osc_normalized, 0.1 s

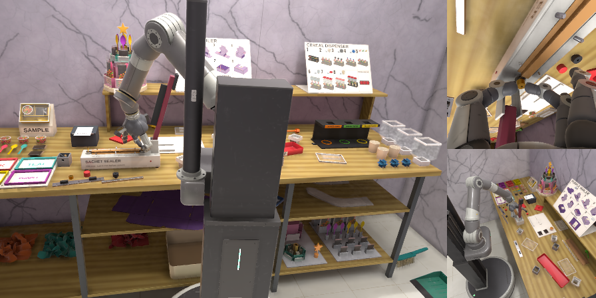R 468 385 90, 32 -14 -94, 74 65 15, 12, tips 0 -19 158, 30 101 174, 0 16 161, -30 99 175. Base. Camera -1008 150 739, 91 -8 -40, -6 -100 7

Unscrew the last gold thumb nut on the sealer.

[0.003, -0.003, 0.000, 0.002, 0.001, -0.323, 0.77, 0.000, 0.000, 0.000, 0.000, 0.040, -0.028, 0.000, 0.000, 0.000, 0.000, 0.046, -0.029, 0.000, 0.000, 0.000]
